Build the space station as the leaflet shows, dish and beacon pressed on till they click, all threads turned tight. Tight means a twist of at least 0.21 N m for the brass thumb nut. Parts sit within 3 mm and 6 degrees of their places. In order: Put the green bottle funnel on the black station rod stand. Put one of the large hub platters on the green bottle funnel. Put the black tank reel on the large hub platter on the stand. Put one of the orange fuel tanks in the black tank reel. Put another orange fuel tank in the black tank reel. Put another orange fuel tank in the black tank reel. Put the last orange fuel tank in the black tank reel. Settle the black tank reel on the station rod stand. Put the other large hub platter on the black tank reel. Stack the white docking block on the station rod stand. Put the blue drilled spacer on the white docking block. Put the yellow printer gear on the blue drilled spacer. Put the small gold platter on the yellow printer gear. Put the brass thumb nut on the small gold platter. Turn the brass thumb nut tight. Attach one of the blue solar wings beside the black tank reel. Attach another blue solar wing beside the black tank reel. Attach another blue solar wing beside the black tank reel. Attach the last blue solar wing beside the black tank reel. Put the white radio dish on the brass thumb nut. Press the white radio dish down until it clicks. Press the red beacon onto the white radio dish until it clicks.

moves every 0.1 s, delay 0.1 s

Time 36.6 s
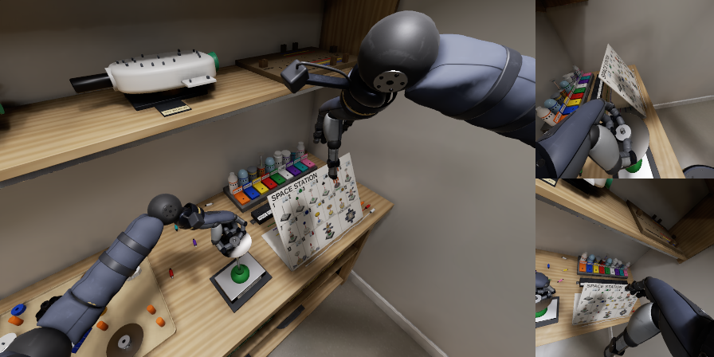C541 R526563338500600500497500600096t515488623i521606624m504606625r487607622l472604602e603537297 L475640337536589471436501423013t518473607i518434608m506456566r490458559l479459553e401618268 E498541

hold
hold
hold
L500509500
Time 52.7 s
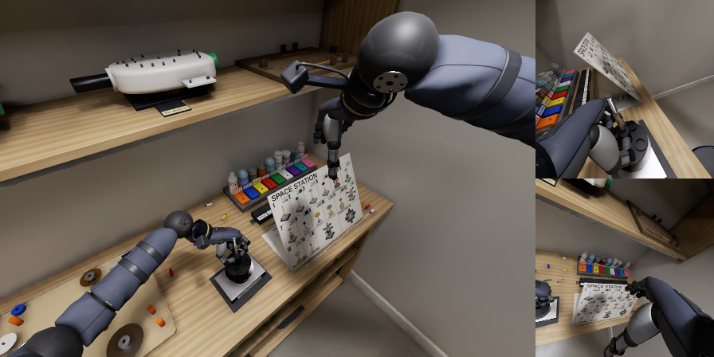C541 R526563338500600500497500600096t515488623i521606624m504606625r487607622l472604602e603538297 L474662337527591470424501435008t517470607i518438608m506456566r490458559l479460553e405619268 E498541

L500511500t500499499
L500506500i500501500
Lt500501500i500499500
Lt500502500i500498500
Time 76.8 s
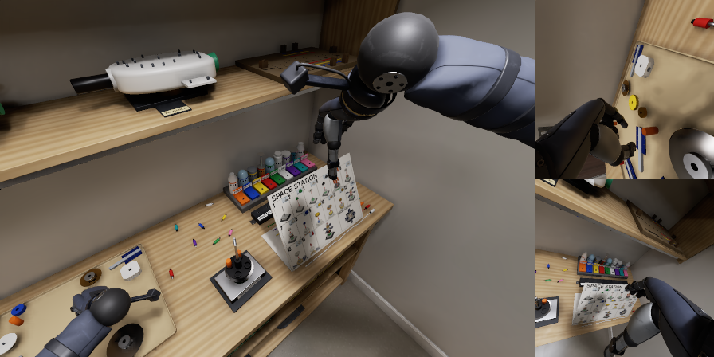C541 R526563338500600500497500600096t515488623i521606624m504606625r487607622l472604602e603538297 L377674300453582467558500418016t515475624i516432625m507457574r490459566l479461559e387618221 E498541

L501520500
L501518501500500499500t500497500i499502500
L500516500t500496500i499503500
L500514500
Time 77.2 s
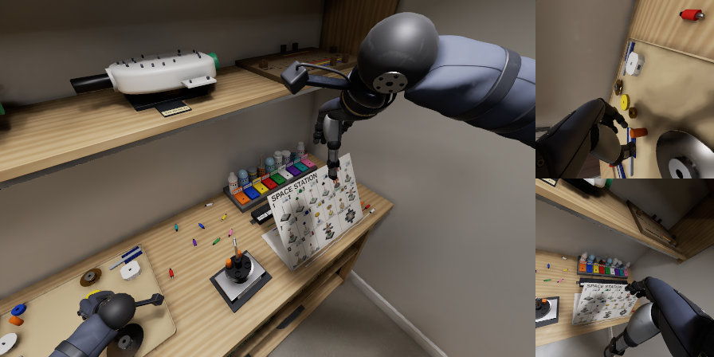C541 R526563338500600500497500600096t515488623i521606624m504606625r487607622l472604602e603538297 L377682301454582467558500418014t515474624i515433625m507457574r490459566l479461559e390620222 E498541

L501508500t500496500i500504500
Lt500497500
Lt500497500i500504500
Lt500497500i500504500
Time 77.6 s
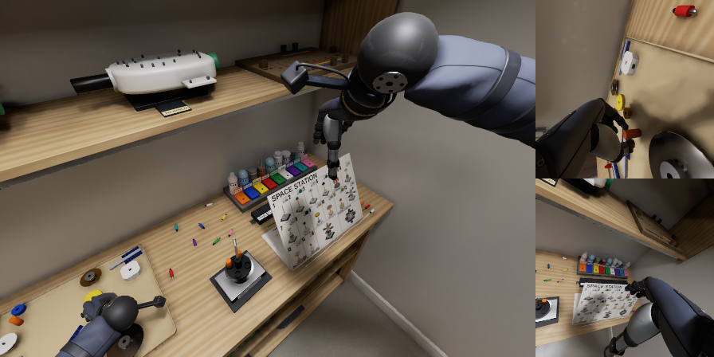C541 R526563338500600500497500600096t515488623i521606624m504606625r487607622l472604602e603538297 L378685301454582467558500418008t515469624i515436625m507457574r490459566l479461559e391621222 E498541

Lt500497500i500504500
Lt500496500i500504500
Lt500498499i500503499
Lt501494498i501506498m500500498r500500498l500500499
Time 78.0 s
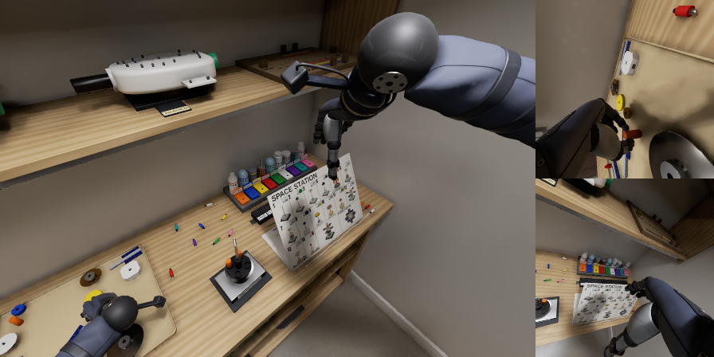C541 R526563338500600500497500600096t515488623i521606624m504606625r487607622l472604602e603538297 L378685301454582467558500418005t515468625i515439626m507457574r490459566l479461559e391621222 E498541

L499499500t501491497i501509497m500500497r500500497l500500497
L499492500m500500497
L501484500500501500500t501490497i501509497m500500497r500500497
L507479501500504500500m500500497r500500497l501499498
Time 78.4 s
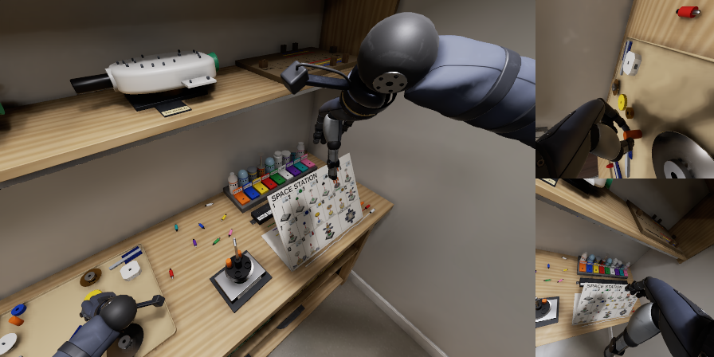C541 R526563338500600500497500600096t515488623i521606624m504606625r487607622l472604602e603538297 L377683301454582467558500418004t515467624i516440625m507456571r491460563l479461556e391621222 E498541

L515478503500507500500t501490497i501510497m500500497l501499498
L528482506499514501500m500500497r499500497l500499498e493495500
L541487509499521501500m500500497l500500498e494496501
L548489511500525500500m500500497r500499497l500500498
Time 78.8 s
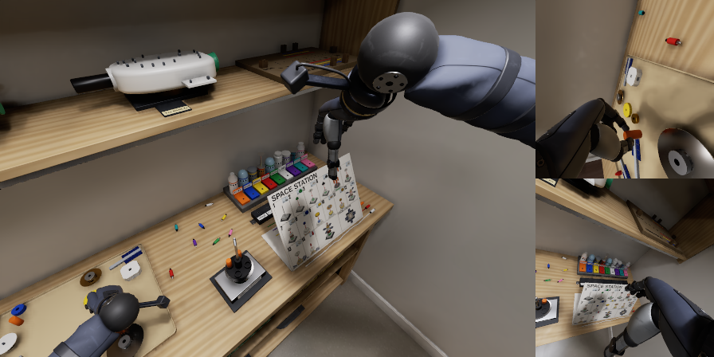C541 R526563338500600500497500600096t515488623i521606624m504606625r487607622l472604602e603538297 L386674303448582475544500410004t515467624i516440625m507456567r490460559l479459554e388619221 E498541

L549489511500526500500
L549489510500526500500t501489497m500500497r500499498l500499498
L549489511500526499500
L549490511500526499500
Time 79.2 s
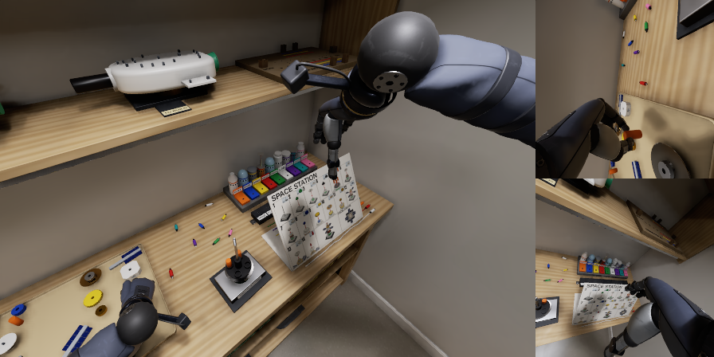C541 R526563338500600500497500600096t515488623i521606624m504606625r487607622l472604602e603538297 L407670308442582496506500400004t515467624i516440625m507456564r490459557l479459552e388618222 E498541

L549490511500526500500m500499499r500499499e499500512
L548489511500526500500e499500515
L548489511500526500500e500501516
L548490511500526499500e501501517
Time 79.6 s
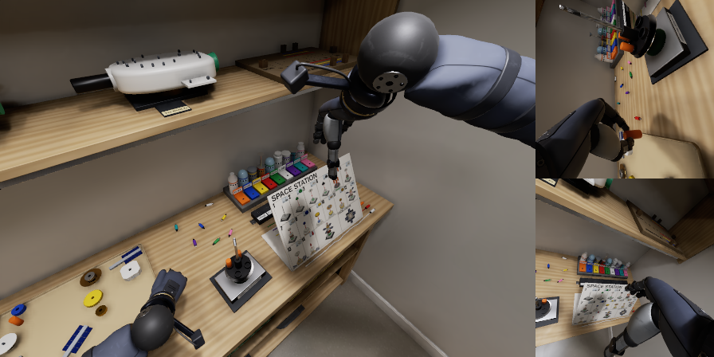C541 R526563338500600500497500600096t515488623i521606624m504606625r487607622l472604602e603537297 L428665314445581518468499405004t515467624i516440625m507455563r490458556l478459551e388619227 E498541

L548490511500526499500e502501520
L547490511500526499500
L547490512500526499500
L547491513500526499500
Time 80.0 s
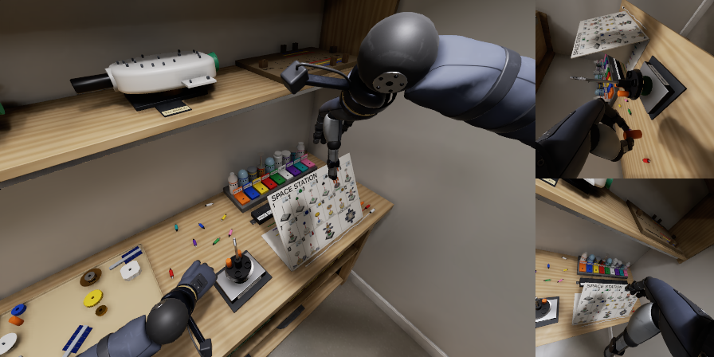C541 R526563338500600500497500600096t515488623i521606624m504606625r487607622l472604602e603538297 L450661320456581538434499425004t515467624i516440625m507455563r490458556l478459551e389620236 E498541

L545492513500526500500
L539495513500523500500
L533498512500520499500
L524503511500515499500
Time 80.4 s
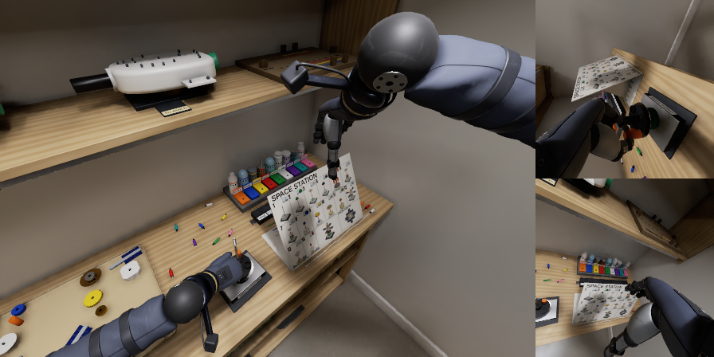C541 R526563338500600500497500600096t515488623i521606624m504606625r487607622l472604602e603538297 L469658326472581551412499453004t515467624i516440625m507455563r490458556l478459551e392620248 E498541

L516507510500511499500
L508506506500506499500
hold
hold
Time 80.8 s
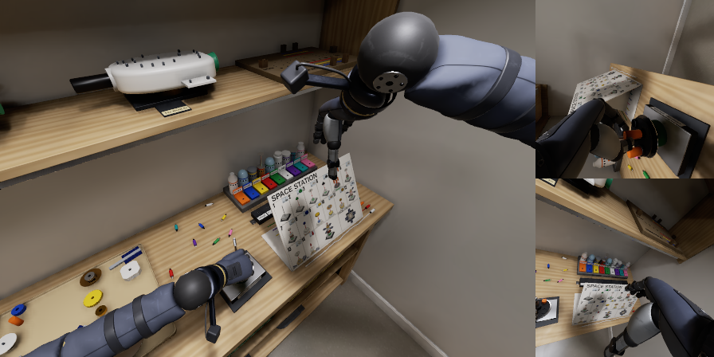C541 R526563338500600500497500600096t515488623i521606624m504606625r487607622l472604602e603538297 L475660329480581555406500466004t515467624i516440625m507455563r490458556l478459551e394618255 E498541

hold
hold
hold
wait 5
L500504500501500499500
